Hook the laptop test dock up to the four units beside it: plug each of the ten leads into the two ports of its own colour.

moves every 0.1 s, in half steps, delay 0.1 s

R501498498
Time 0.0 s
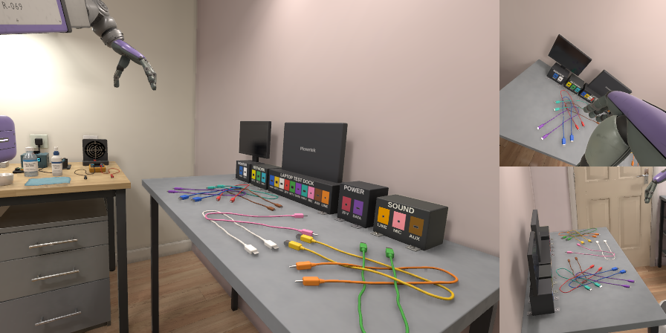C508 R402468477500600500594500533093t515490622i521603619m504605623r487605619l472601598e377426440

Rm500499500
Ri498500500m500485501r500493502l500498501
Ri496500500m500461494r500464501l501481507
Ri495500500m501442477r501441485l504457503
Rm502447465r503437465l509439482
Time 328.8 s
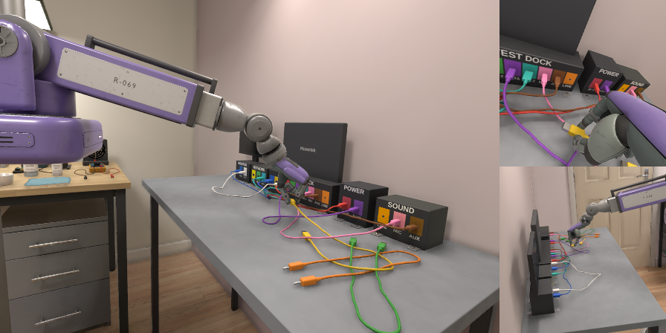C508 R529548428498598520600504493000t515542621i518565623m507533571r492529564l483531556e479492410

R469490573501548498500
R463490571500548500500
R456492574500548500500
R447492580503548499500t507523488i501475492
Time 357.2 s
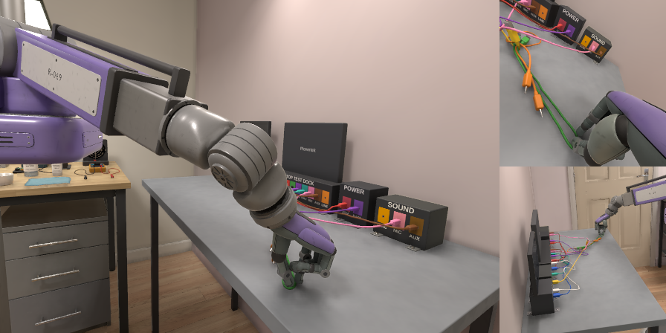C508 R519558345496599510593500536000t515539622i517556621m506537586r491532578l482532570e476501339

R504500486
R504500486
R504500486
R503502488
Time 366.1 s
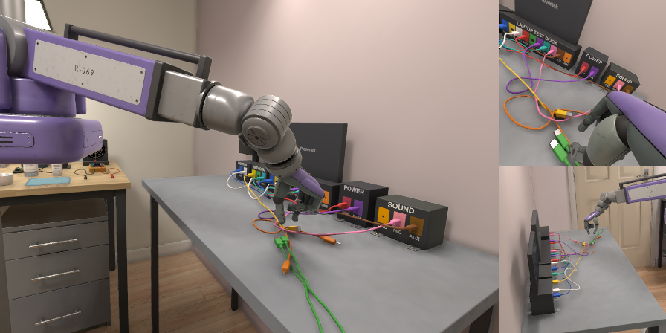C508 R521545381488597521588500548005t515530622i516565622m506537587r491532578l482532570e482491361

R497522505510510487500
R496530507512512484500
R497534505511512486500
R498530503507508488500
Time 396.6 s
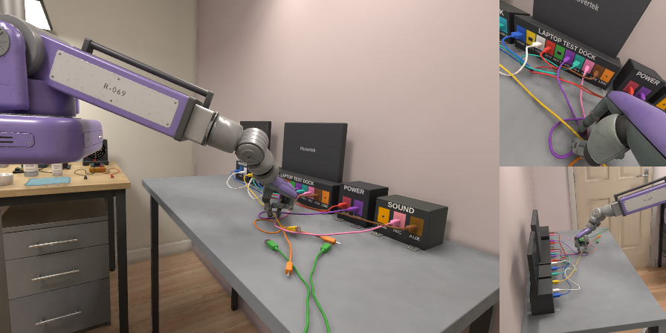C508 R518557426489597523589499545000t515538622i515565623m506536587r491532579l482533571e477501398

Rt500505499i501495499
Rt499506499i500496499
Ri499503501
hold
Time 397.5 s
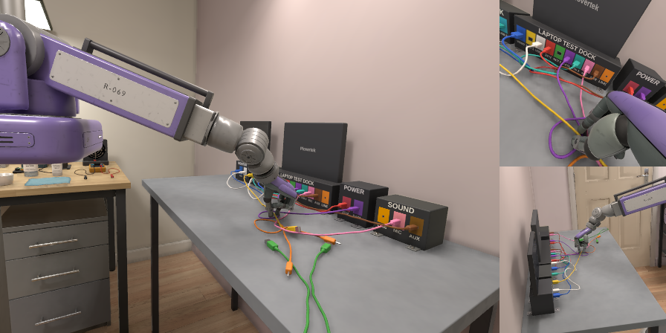C508 R518557426489597523589499545000t516541624i516560622m506538588r491532579l482533571e477501398

Ri499504501
Ri499504501
Ri500499500
hold
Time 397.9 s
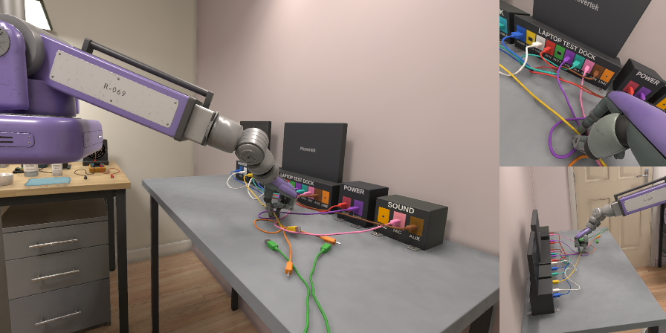C508 R518557426489597523589499545000t516542624i516562622m506538587r491532579l482533571e477501398

Rt499496499
R499498502499500502500t499491498i500501500
R499496502t499502499i500499500
R499496502501500503500t499506499i501496499
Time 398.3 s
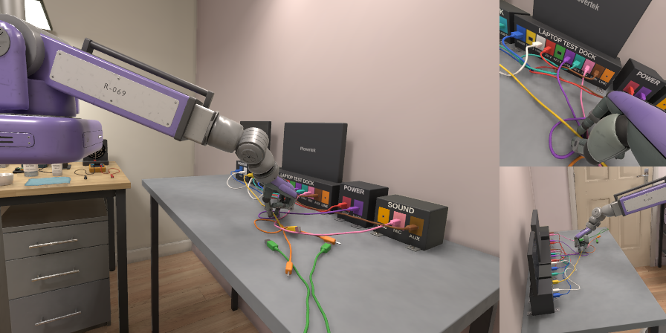C508 R518557426489597523589500545000t516538622i516560622m506537587r491532579l482533571e477501398

Rt500505500
Rt500506499
R498500499t500507499i500499500
hold
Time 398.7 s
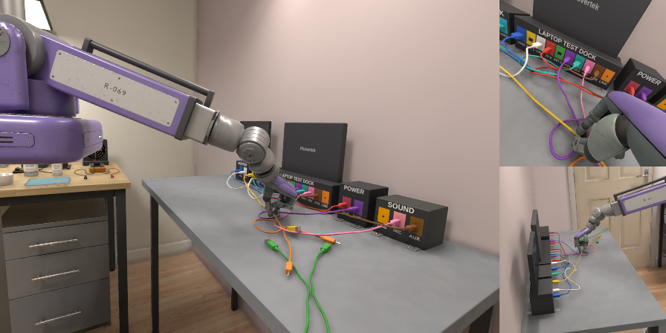C508 R518556426488597523589501545000t516540623i517557621m506537587r491532579l482533571e478500398

hold
Rt499507498i500496499
hold
Ri500495499
hold
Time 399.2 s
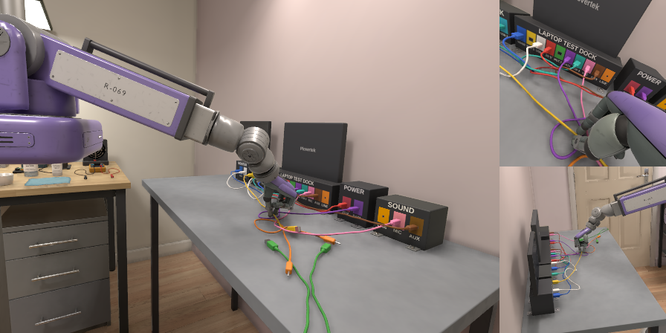C508 R518557426488597523589501545000t516541624i517556621m506538587r491532579l482533571e477500398

Ri501496499
Ri501496499
hold
Rt499504498i500496499
Ri500496499
Ri500496499
Rt499504498i501496499
Ri501496499
Ri501496499
Rt499504499i500496499
Ri500496499
hold
Rt500508497r500499499l501500500
Rt500514494i501491497m500498497r500499496l501499498
Rt501519491i503486494m500498496l502499496
Rt501520491i503485494m500498496r500499496
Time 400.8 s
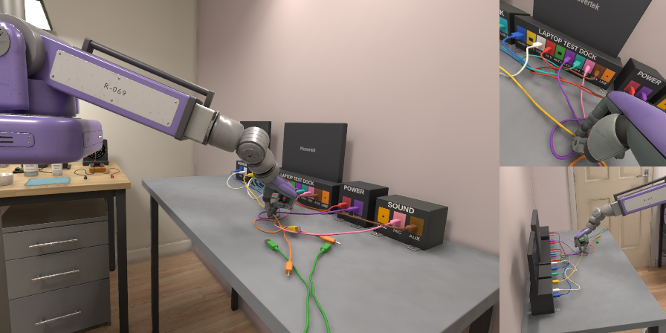C508 R518557426488597523589501545000t516539624i517552620m506537586r491531578l482532570e477500398

Rm500498496r500499496l502499496
Rm501498496r500499496l501499496
Rm501498496r500499496l501499496
Rm501499496r500499496l501499496
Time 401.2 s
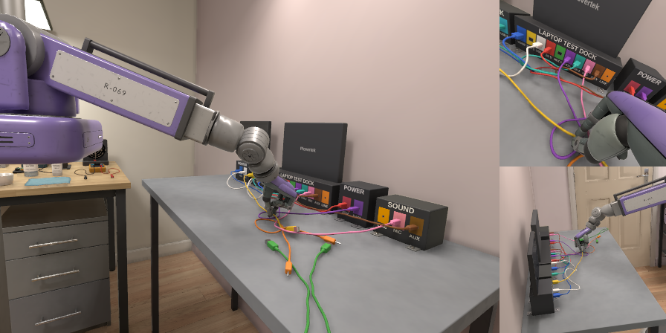C508 R518557426488597523589501545000t515539623i517552620m506535582r492530574l483531565e477500398

Rm500499496r500499496l501500496
Rt501517492i502488495m500499497r500500498l500500498
R500498500499498497500t501508496i501497499m500500501r500501502l500500502
Rt500497498i499507501m500501503l499501508
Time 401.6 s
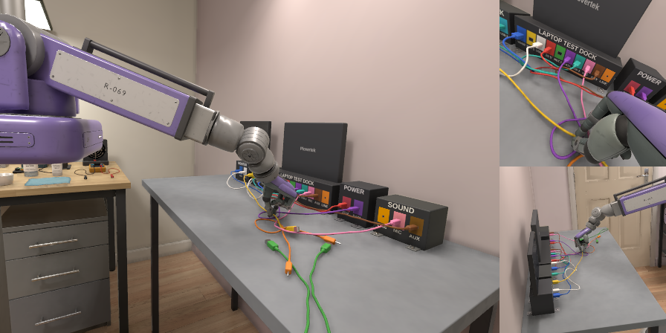C508 R518557426488597523589500545000t515539623i517552620m506534580r492529570l483530560e477500398

R499500502t499494499i498510502r500501503l499501507
R496504502498500499500t499493499i498511502m500501503r500501503
R496506502i499506501m500501505r499501503
R497504501498500499500t500498500m500501504r499501503l500501502
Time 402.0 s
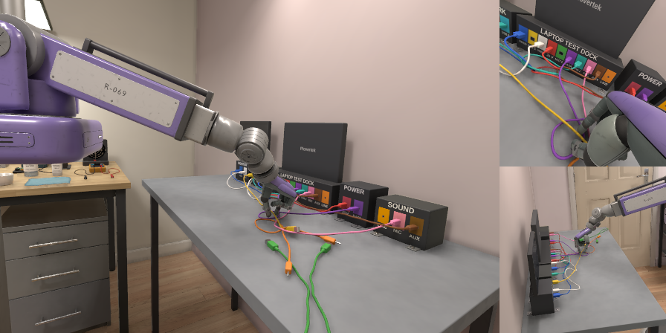C508 R518557427489597522589500546000t515534622i516562622m506535583r492531574l482531567e477501399

R500500500l500501502
Rr500500502l500501502
Rl500501502
Rt500504500i499505501l501501502
Rt500505500i499503501
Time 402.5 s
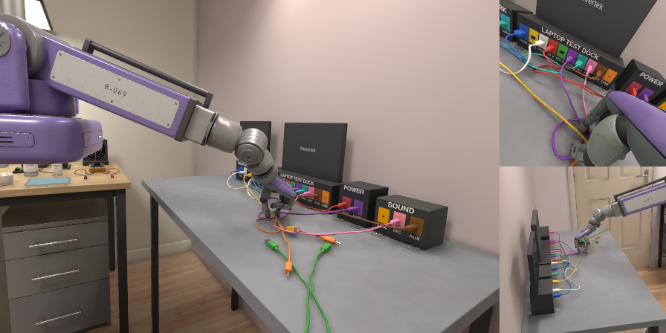C508 R518557427489597521589500546002t515533622i516563622m506536587r491531578l482532569e477501399

hold
Rt500504500i500497500l500500501
Rt500503500i501496499
Rt500503500i501495499
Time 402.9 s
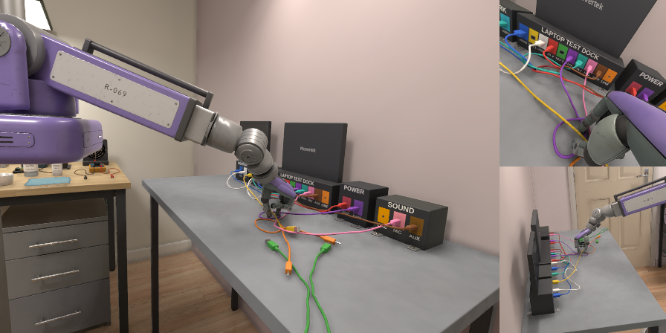C508 R518557427489597521589500546000t515538622i515565623m506536587r491531578l482532570e477501399

Rt500503500i500498500
Rt500504500i500503501
Ri500503501
Rt500504500i500499500
Ri500496499
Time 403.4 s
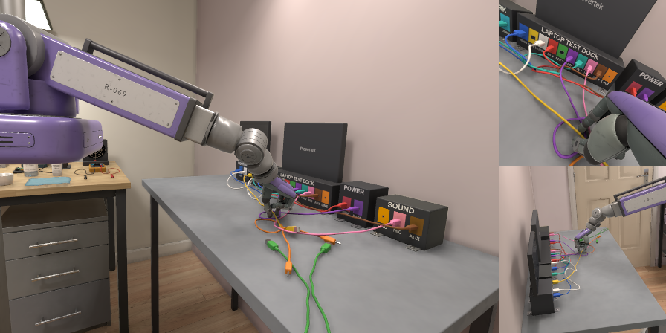C508 R518557427489597521589500546000t515540623i516564623m506537587r491531578l482532570e477501399

Ri500495499
hold
Ri500503501
Rt500504499
Rt500507499i500501500
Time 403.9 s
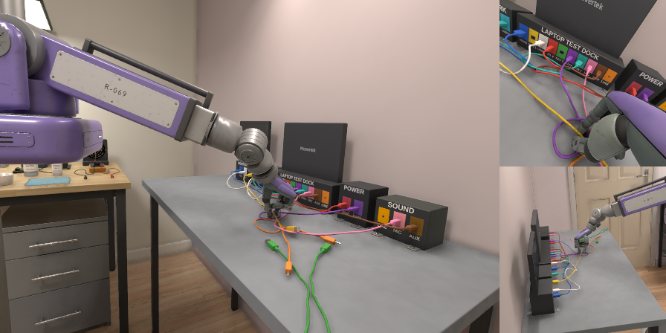C508 R518557427489597521589500546000t515540623i516560622m506537587r491531578l482532570e477501399

Ri500496499
Ri500497500
Rt499503498i499503500
Rt499504498i499504501
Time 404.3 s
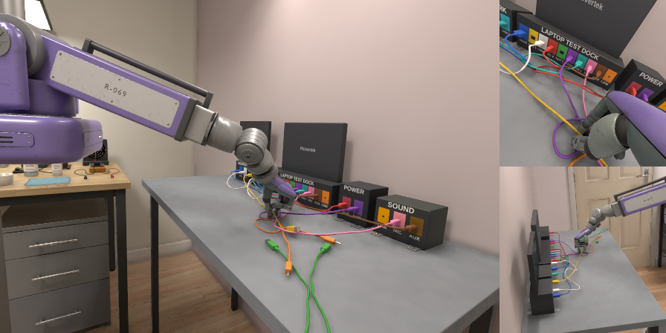C508 R518557427489597521589500546000t516541624i516559622m506538588r491531578l482532570e477501399

Rt499506498i500499500
Ri501496499
Rt499506499
Ri501497499
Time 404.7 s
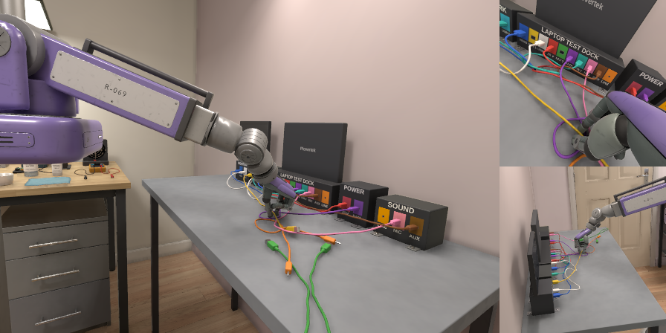C508 R518557427489597521589500546000t516542623i516560622m506538588r491531578l482532570e477501399

Ri499504501
Ri499506501
hold
Ri500499500
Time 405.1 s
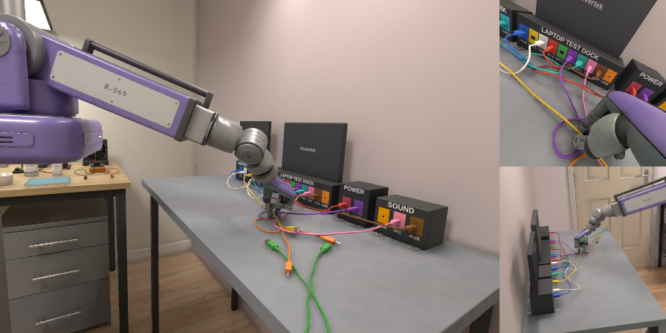C508 R518557427489597521589500546000t516542624i516562622m506538588r491531578l482532570e477501399

Ri501496499
R500500500
R503500502503506502500i500497499
R508500503507512504500t499503498i499504501
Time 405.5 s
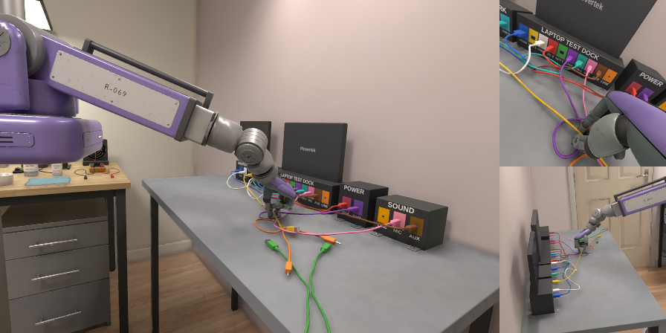C508 R518557427489597522589500546000t516542624i517560622m506538588r491531578l482532570e477501399

R506500501505510503500i499505501
hold
Rt498502499i500499500
R500498500t499501499i501496499
Ri501495499
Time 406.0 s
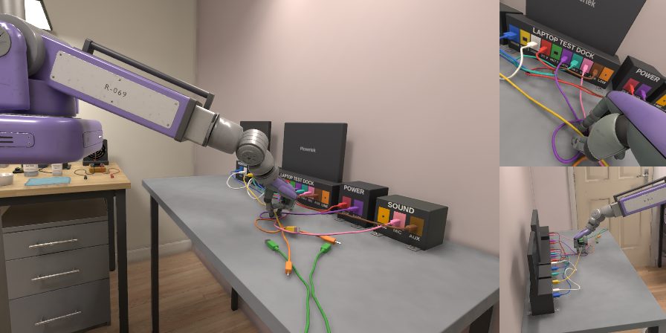C508 R519558428489596525591500541000t516542623i516563622m506537587r491531578l482532570e477501399

Rt499501499
Ri499504500
Rt499501499i499504501
Ri499504501
Rt499500500i500503501
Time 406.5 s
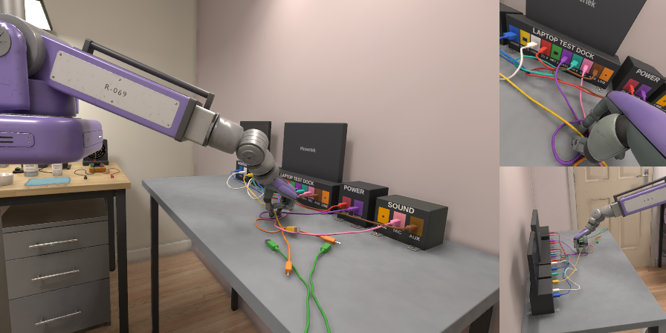C508 R519557428489596525591500541000t516541622i516562622m506537587r491531578l482532570e477501400

Ri500499500
Rt499500500i501496500
hold
Ri501495499
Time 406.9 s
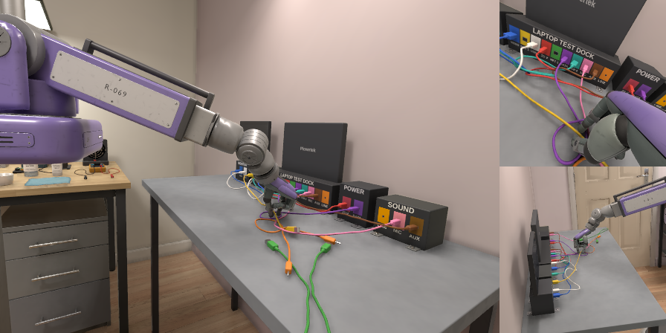C508 R519557428489596525591500541000t516540623i516562622m506537587r491531578l482532570e477501400

Ri500495499
R498496499i500496499
R498492499500498500500
R497488498i501497499
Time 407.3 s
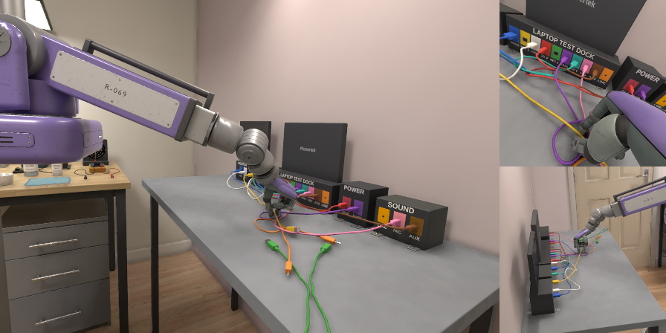C508 R519557428489596525591500541000t516540623i517557621m506537587r491531578l482532570e477501400

R497484498501496498500i500498500
R497484498i500499500
R498486499500496500500
R498490499i500497499
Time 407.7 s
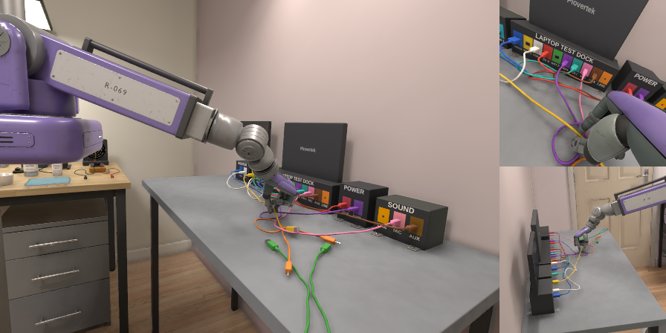C508 R518554427489596525590499543000t516539623i517555621m506537587r491531578l482532570e477499399

Ri501496499
hold
hold
Ri500496499
R499498497t499503499i500499500
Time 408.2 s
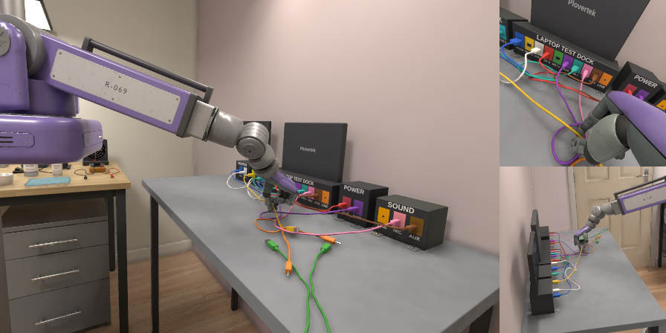C508 R518554427488596525590500544000t516539623i517553620m506537587r491531578l482532570e477498399

R501496491t500509497i501493498m500499498r500499498l501500499
R501494484t501515494i502488496m500498496r500499496l501499496
R503492473t501517493i503485494l502499496
R504490467498498499500m500498496r500499496l502499496
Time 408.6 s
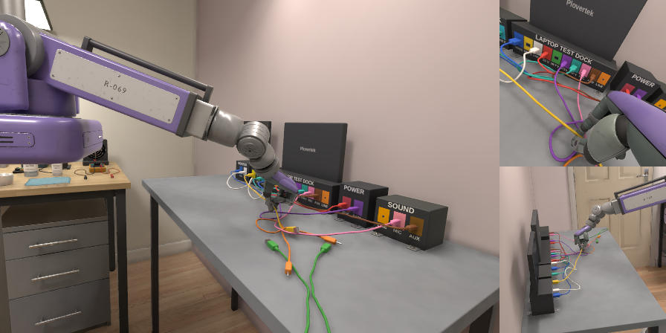C508 R518553425488596525590500544000t516540622i517552620m506536586r491531576l482531568e477498398

R504488463t501517493m501498496r500499496l502500496
R507486459497498498500m501498496r500499496l501499496
R505484454497498498500m501498496r500499496l501499496
R505480454m500498496r500499496l501499496
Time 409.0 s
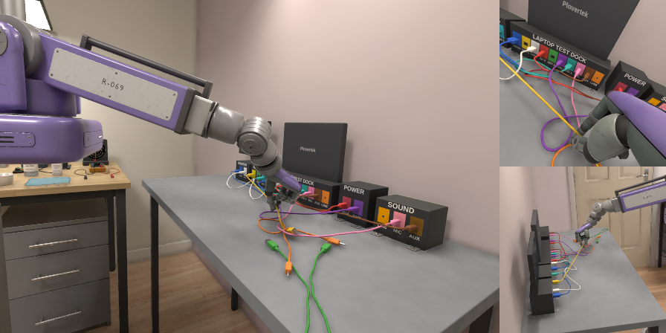C508 R519551420489597523589500545000t518542622i517552620m507535583r492530572l484531563e478496393

R502474459498496499500m500498496r500499496
R498470466498494499500m500499496r500499496
R494468472498494499500m500499496r500499496l500501499
R489464479500492500500m500499496r500500496l500501499
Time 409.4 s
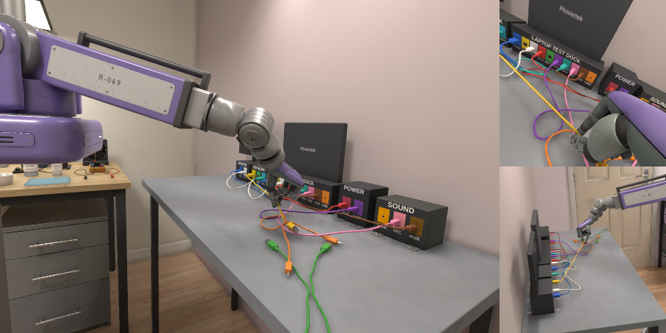C508 R519546414489597522588500548000t518542622i518552620m506534580r492528569l484530559e478492388

R486464484500490500500m500499496r500500496l500501499
R484466488500488500500m500499496l500501499
R483468489500488500500m501499496r500500497
R482472491500488500500m501499496
